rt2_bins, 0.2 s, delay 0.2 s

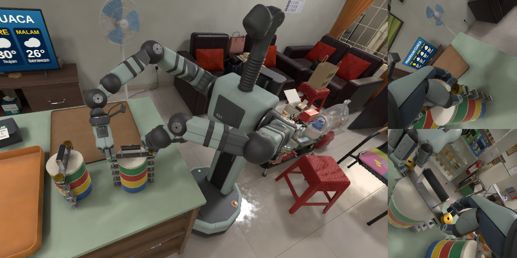R 604 -159 215, -1 0 -100, 37 93 0, 27, tips 11 19 105, 20 60 105, 5 59 106, -9 36 47. L 476 -81 212, 0 0 -100, 20 98 0, 27, tips 13 -20 104, 20 -60 105, 6 -59 105, -9 -35 47. Base. Camera 776 330 810, -59 -45 -67, -71 69 15

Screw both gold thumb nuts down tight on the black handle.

0 128 127 129 128 129 151 161 128 128 128 128 129 128 128 128 128 128 128 130 127 128 129 128 127 151 163 128 128 128 128 128 128 128 128 128 128 128 129 128 128 128
